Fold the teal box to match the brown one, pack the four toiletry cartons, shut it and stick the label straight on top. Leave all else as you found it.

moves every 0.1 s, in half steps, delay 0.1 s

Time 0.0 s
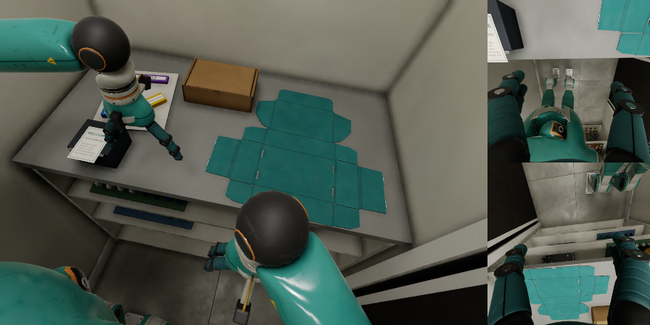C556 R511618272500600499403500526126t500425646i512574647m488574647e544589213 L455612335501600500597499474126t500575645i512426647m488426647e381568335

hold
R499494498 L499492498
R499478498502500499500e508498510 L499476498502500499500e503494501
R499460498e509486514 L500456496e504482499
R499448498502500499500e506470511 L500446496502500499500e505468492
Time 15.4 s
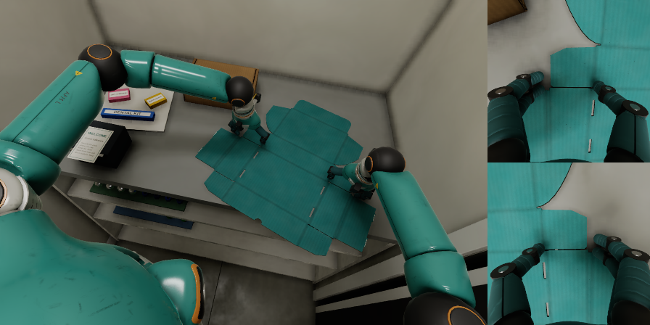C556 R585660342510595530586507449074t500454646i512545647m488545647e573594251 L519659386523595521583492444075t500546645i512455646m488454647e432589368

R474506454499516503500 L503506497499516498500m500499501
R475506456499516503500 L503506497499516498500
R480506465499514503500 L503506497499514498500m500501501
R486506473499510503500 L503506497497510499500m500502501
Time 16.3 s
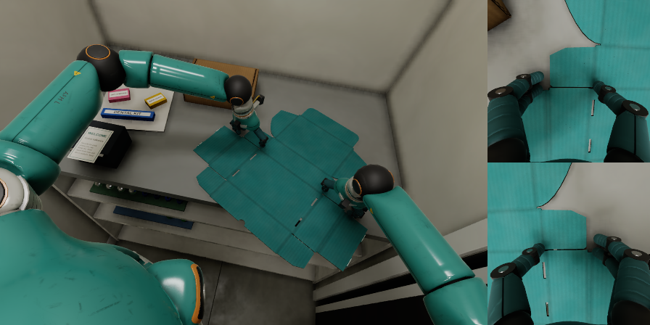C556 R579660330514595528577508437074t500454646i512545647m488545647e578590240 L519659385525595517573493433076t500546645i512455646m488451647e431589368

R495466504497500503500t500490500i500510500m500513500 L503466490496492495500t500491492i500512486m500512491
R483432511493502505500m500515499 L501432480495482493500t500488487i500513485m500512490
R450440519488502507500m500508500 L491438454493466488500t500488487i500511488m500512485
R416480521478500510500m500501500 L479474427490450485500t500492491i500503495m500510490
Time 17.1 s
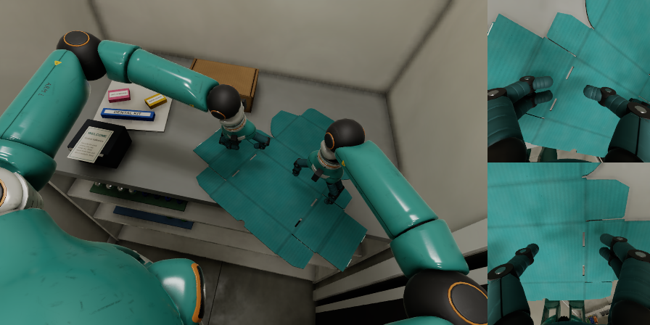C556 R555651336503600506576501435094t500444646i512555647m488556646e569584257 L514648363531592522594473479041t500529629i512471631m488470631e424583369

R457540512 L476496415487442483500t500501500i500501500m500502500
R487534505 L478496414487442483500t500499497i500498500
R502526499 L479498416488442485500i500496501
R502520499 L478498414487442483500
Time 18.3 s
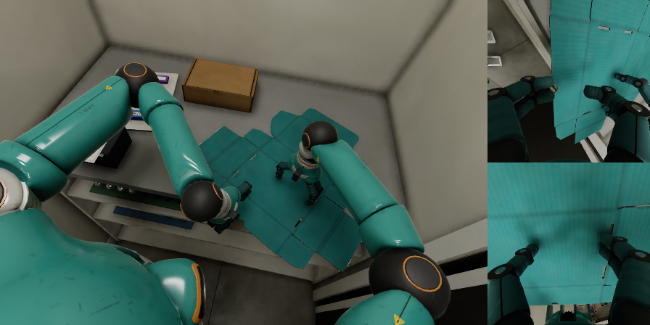C556 R547660338501600500576500435094t500444646i512555647m488556646e562590265 L507653318530589534558454567040t500529629i512472631m488473631e450594362

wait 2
R500502500
R500510500497500499500
R500518500497500497500
R500522500496500495500
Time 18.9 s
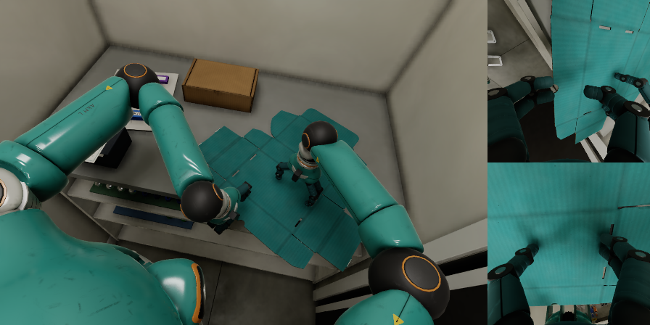C556 R547661338501600500576499435094t500444646i512555647m488556646e562591265 L507653318530589534559455567040t500529629i512472631m488473631e450594362

R500526500t500499500
R501532497494502496500
R501532497
Rt500498501
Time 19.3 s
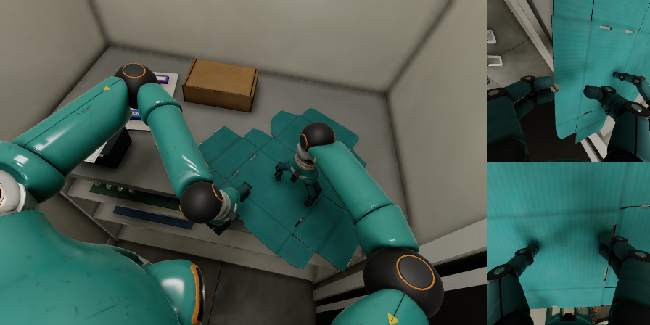C556 R547662338502600500576499435094t500445645i512555647m488556646e561591266 L507653318530589534559455567040t500529629i512472631m488473631e450594362

Rm500499501
Rt500497501
hold
Ri500501500
R503532497497500497500t500496501
Rm500498501
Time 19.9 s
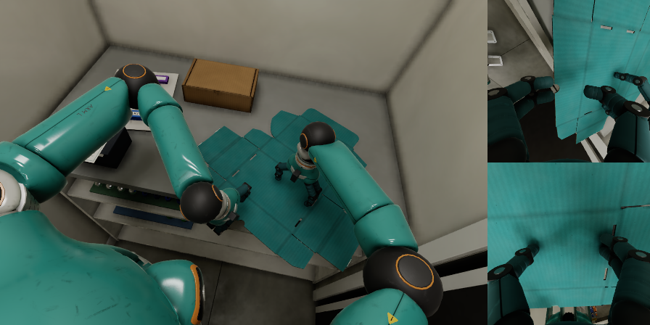C556 R547662338501600500576499435094t500445645i512555646m488556646e561591266 L507653318530589534559455567040t500529629i512472631m488473631e450595362

R501532497497500497500
hold
Rt500495500
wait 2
Rm500498501 L503528503
Rt500495500 L503556503
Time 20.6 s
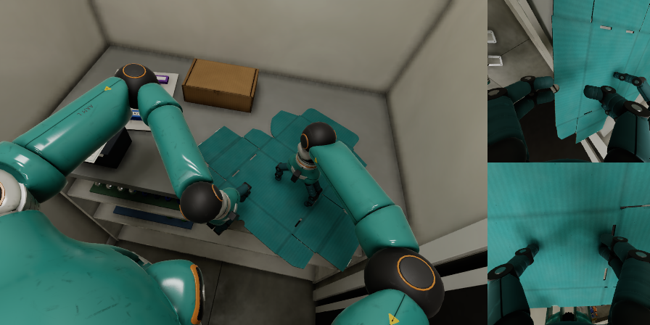C556 R547661338501600500576499435094t500444646i512556646m488556646e562591266 L507653318530589534558454567040t500529629i512472631m488473631e450594362

L503566503
Rt500495500 L507558508
L523536526501500497500e496512501
L535510540503500497500
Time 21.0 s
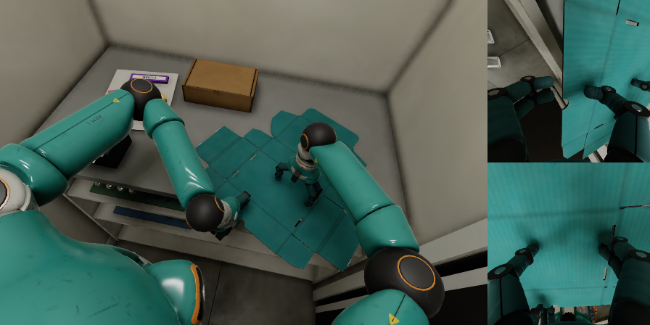C556 R547661338501600500576499435094t500444646i512556647m488555646e562591266 L508667319530589534558455567040t500529629i512472631m488473631e450603361

Rt500494500 L525478533503500497500
L510454515503500497500
L508446510503500497500
L513446517503500497500
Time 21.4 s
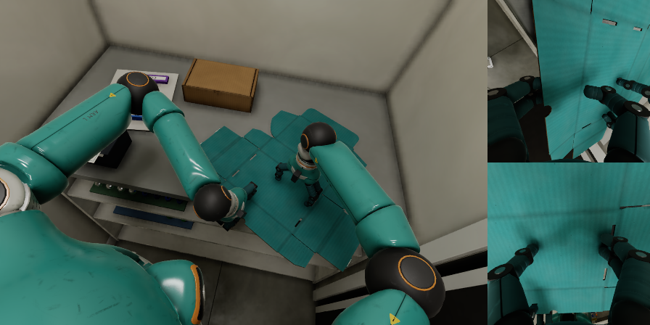C556 R547661338501600500576499435094t500444646i512556647m488555646e562591266 L512659325532587537557451566042t500529629i512470632m488470632e449598362

L518450525503500497500i500503498
Rm500499502 L525454531504500499500m500503498
R500534500 L529462536502500499500i500505498m500504498e495466504
Ri500499500 L533474541501500497500m500505498e493474503
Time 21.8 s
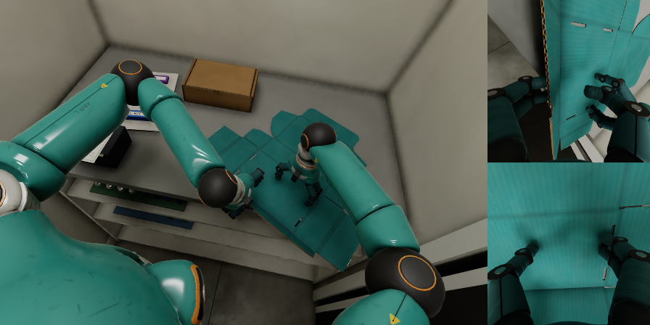C556 R547661338501600500575499434095t500443646i512556647m488555647e562591266 L516651329534585539556448564044t500530629i512469632m488469632e448593363

R499534498497500499500m500500501 L537486546i500506498m500506498
L537498548502500499500m500506497
L537512548502500499500i500506497
R499536498 L534520545501500497500i500505498m500505498
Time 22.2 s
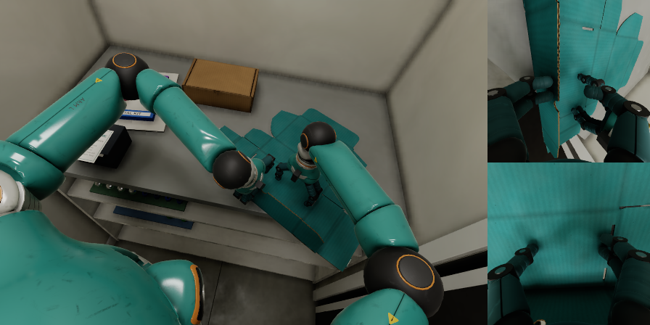C556 R547661338501600499575499434094t500444646i512555646m488555647e561591266 L524648338535584541556446563041t500530629i512471630m488471630e447590363

L521518528m500504499
L506508511
L486488490499500503500i500502500m500502500
L464470479495500504500i500501501m500501501
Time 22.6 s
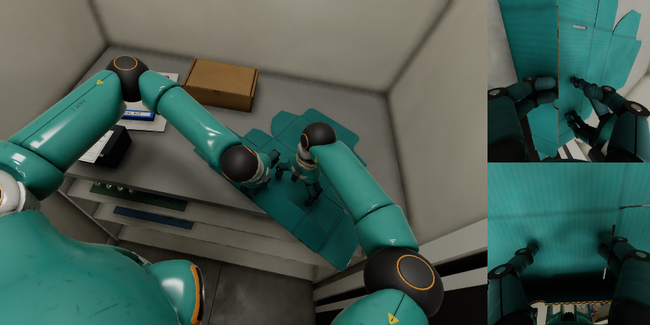C556 R547661338501600500575499434094t500444646i512555646m488555647e561591266 L526649342536584541555446563038t500529629i512475629m488475629e446591363

Rm500501500 L449468485492500507500i500500501m500500501
L439474498489500511500i500499501m500499501e458470514
L435476503486500514500i500498501m500499501
Rt500494499m500501501 L439478504485500512500i500497501m500498501
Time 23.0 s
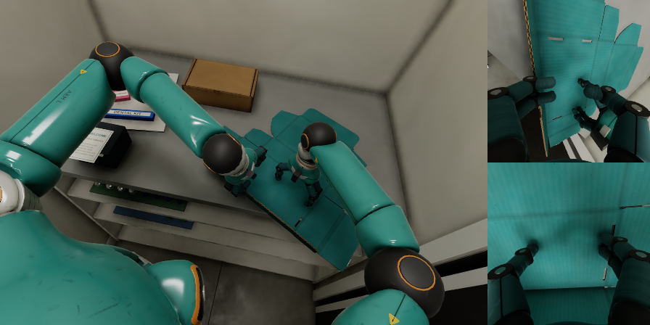C556 R547661338501600500575499434094t500444646i512555646m488555646e562592266 L513641339530589534559455567038t500529629i512474630m488474630e437584367

Ri500501500 L463488503m500498501
L488500502497500503500
hold
Lm500499500
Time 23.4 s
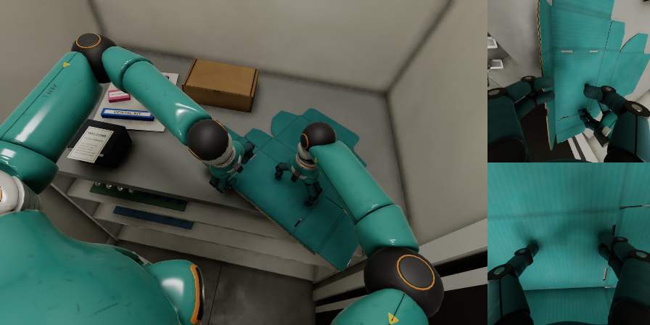C556 R547662338501600500575499434094t500444645i512556646m488555646e562592266 L507639339528591531560459568040t500529629i512472631m488473631e433583368

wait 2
L504502505
L505504507
Rt500493500
Ri500500501m500501502
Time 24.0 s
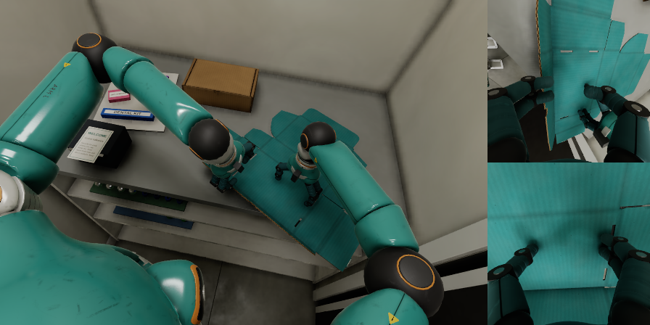C556 R547662338501600500575499434095t500444645i512556646m488555646e562591266 L508639339527591531560459569040t500530629i512472631m488472631e433583367

hold
hold
Rt500495500i500499500m500501501 L463508521494500507500
R501536497t500498501i500501500 L425514539487500511500
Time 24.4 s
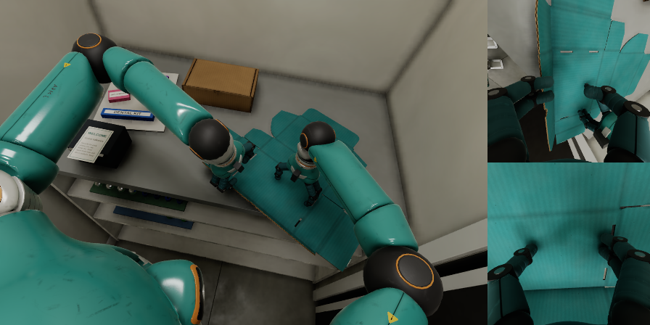C556 R547661338501600499575498434096t500442645i512556647m488555647e561591266 L508640339527591531560459569040t500530629i512472631m488472631e433583368

Rt500505501i500498500m500498500 L412514544485500512500
Rt500510500i500495500m500495500 L416520543485500512500
Rt500512501i500492501m500491501 L445542542489500511500
Rt500512501m500491501 L476566543492500507500e465520498
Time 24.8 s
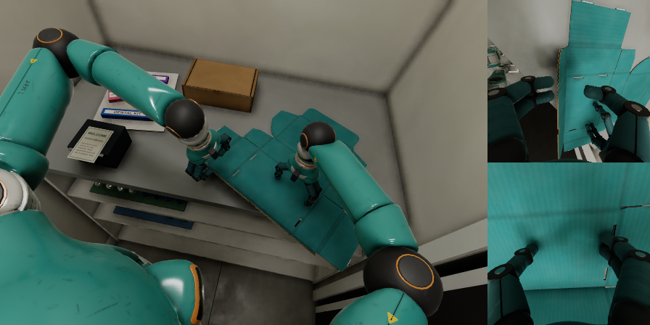C556 R547662338501600500575499434096t500443645i512557647m488557646e562592266 L489643347520596522563471572040t500530629i512472631m488472631e412582369

Rt500509501i500493501m500492501 L506580543e496532501
Rt500507501i500494501m500494501 L523582543e516540502
Rt500505501i500496501m500495501 L532552545
Rt500504501m500496501 L539510552
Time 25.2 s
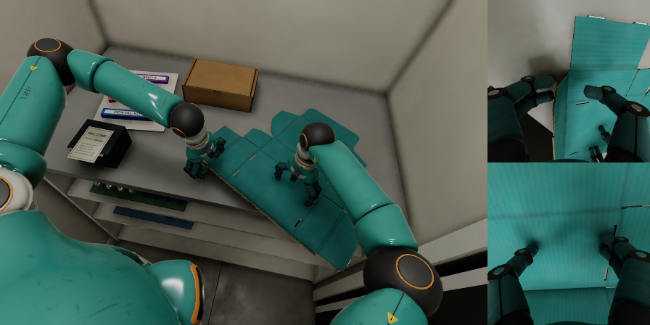C556 R547662339501600500575499434096t500443645i512557647m488557646e561591266 L488659356516597518564476573040t500530629i512472631m488472631e409589370

Rt500503501i500497501 L548486546502500499500
Rm500497501 L555476539504500499500
L562480528505500496500
L568488517506500493500
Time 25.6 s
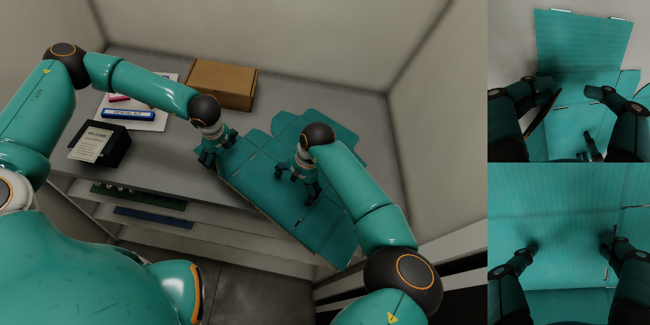C556 R547662339501600500575499434096t500443645i512557647m488557646e561591266 L497658366517597519564474573041t500530629i512472631m488471631e415590370

Rt500504501m500496501 L569494502506500493500m500502499
L567496490506500493500
Ri500496501m500495501 L558504472507500495500
L544514453506500498500m500502500e550506490
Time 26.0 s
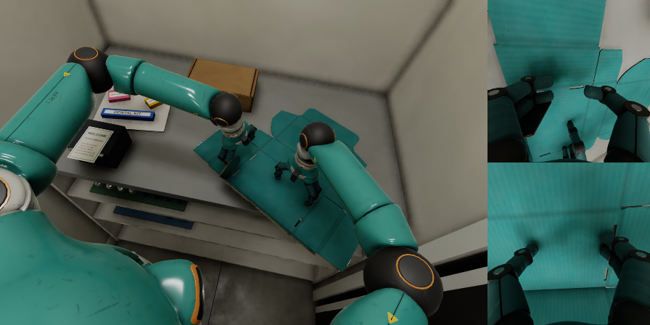C556 R547662339501600500575499434096t500443645i512557647m488557646e561591266 L512655366521595523563468571040t500530629i512472631m488472630e427592369

L525522443m500501500
L506524444
L499520464
L500504494
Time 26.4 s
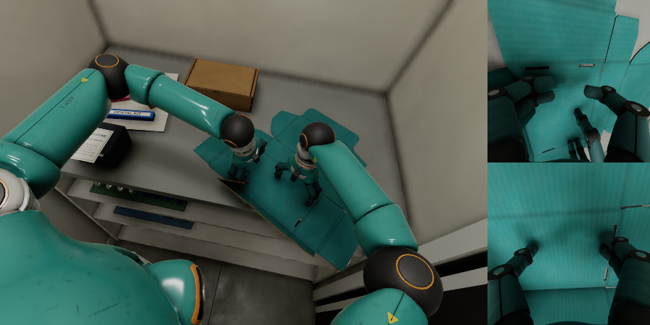C556 R547662338501600500575499434096t500443645i512557647m488557646e561591266 L518658355522594526562466570040t500530629i512472631m488473630e436594367

L503480525m500500501
L505458541m500499501
L502444538
L497438531m500499500
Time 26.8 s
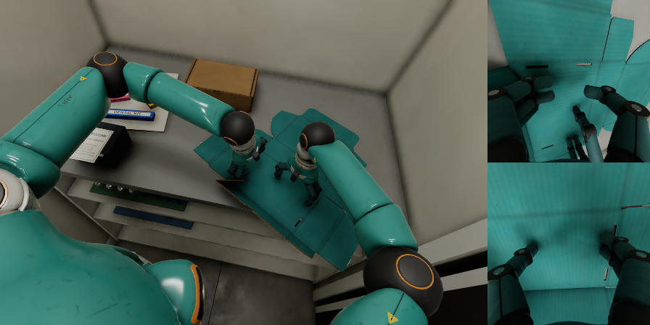C556 R547662339501600500575499434096t500443645i512557647m488557646e561591266 L518654357523594526562466570040t500530629i512472631m488473631e435592367

L497434525
Rm500496501 L494440524500504500500
L498464529500526504500
R503536497 L501490536499548509500
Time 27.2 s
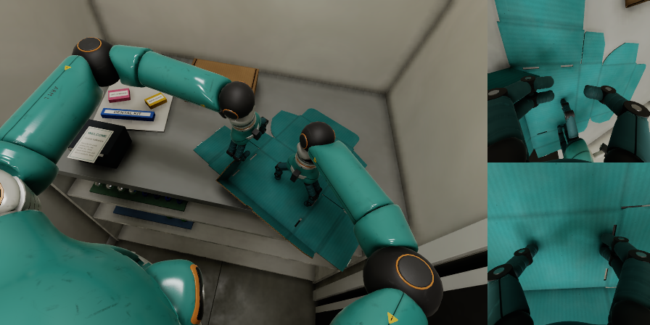C556 R547662338501600500575499434096t500443645i512557647m488557646e561591266 L516640363523594526563466569040t500529629i512472631m488472631e431585368

L503502537497558510500
L504502539498560511500
L504502539500560511500
L504504539500562511500
